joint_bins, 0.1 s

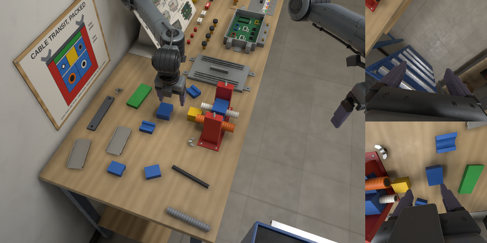R joints -21 6 -13 114 41 -99 5, 272 -224 96, -10 7 -99, -53 -85 -1, 70. L joints 37 -7 8 72 -31 -111 27, 610 197 276, 0 0 -100, 0 100 0, 94. Torso joints 746. Base. Camera 925 -366 894, -56 15 -81, 27 96 0

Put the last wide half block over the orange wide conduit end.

126 125 135 127 127 128 121 189 128 128 128 128 128 128 128 255 128 128 128 128
